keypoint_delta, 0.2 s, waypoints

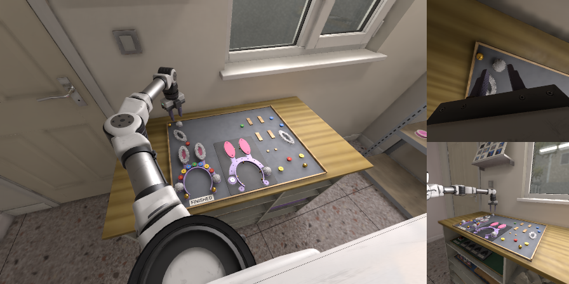R -199 529 643, 0 100 0, 68 0 73, 41. Base. Camera 598, 0 75 66, 100 0 0

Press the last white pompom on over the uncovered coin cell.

R501500500499500500499500501
